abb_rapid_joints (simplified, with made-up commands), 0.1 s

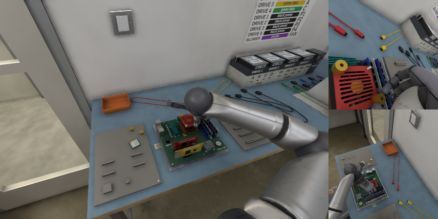R joints 144 87 49 128 63 108 -81, 391 -354 59, -1 1 -100, 40 -92 -1, 11, tips 14 23 90, 14 56 91, 5 36 60, -8 34 53. Torso joints 653. Base. Head -30 42. Camera 122 -44 477, 64 -37 -67, -50 -87 0
MoveAbsJ [143.6,87.2,49.4,128.3,63.5,107.6,-81.2], v10, fine, tool0;
g_MoveTo 10.8;
Set_thumb [14.2,22.8,90.3];
Set_index [14.4,55.9,91.4];
Set_middle [5.2,36.5,60.3];
Set_ring [-8.3,34.0,53.2];
Set_torso [653.1];
Set_base [0.0,0.0,0.0];
Set_head [-30.1,42.0];

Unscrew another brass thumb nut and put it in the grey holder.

MoveAbsJ [141.2,71.0,44.7,116.9,80.4,115.5,-43.7], v800, fine, tool0;
g_MoveTo 10.4;
Set_thumb [14.1,23.0,90.3];
Set_index [14.2,55.8,91.4];
Set_middle [4.8,36.5,61.6];
Set_ring [-8.3,33.8,54.6];
Set_base [-0.1,-0.1,0.0];
Set_head [-30.2,42.0];
